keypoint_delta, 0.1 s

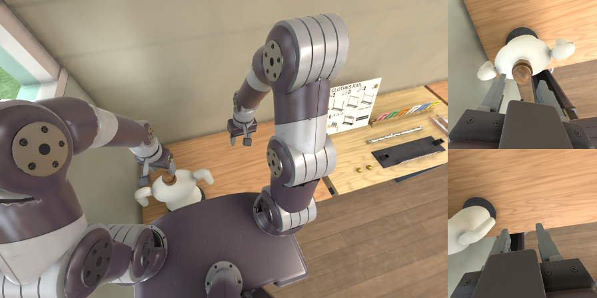R 63 604 387, -1 100 3, 96 0 28, 48. L -213 586 251, 0 100 1, 99 0 -15, 58. Base. Camera 1047, 0 87 50, 100 0 0

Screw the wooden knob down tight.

R500500500 L500467525500499499500499499 B500500500
